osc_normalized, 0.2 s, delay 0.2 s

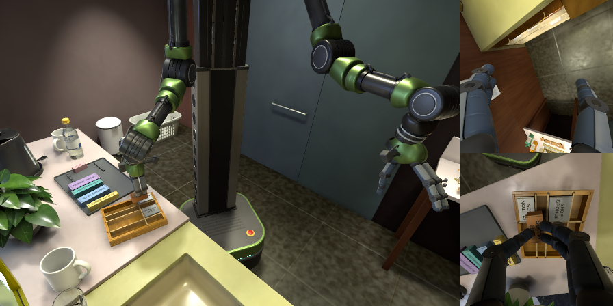R 267 -422 98, -1 -1 -100, 96 28 -2, 10, tips 0 -14 145, 12 14 147, -12 14 146. L 727 221 305, 48 0 -88, -88 0 -48, 126, tips 0 75 145, 12 -74 147, -12 -74 147. Base. Camera 1002 -383 711, -78 32 -54, 35 94 6

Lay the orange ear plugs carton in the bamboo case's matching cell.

[0.139, 0.073, -0.042, 0.013, -0.004, -0.034, 1.00, 0.000, 0.000, 0.000, 0.000, 0.000, 0.000, 0.000, 0.000, 0.000, 0.002, 0.000, -0.001, 0.000, 0.000, 0.000, -1.00, 0.000, 0.000, 0.000, 0.000, 0.000, 0.000, 0.000, 0.000, 0.000, 0.000, 0.000, 0.000]
